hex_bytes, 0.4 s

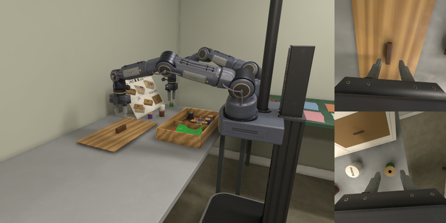R 36 439 1750, 0 100 0, 58 0 81, 50. L -256 402 1206, 0 100 0, 90 0 -43, 44. Base. Camera 510, 0 30 95, 100 -1 0

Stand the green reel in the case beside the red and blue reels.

8057FE9188008008008C780080080080080080099E800800800
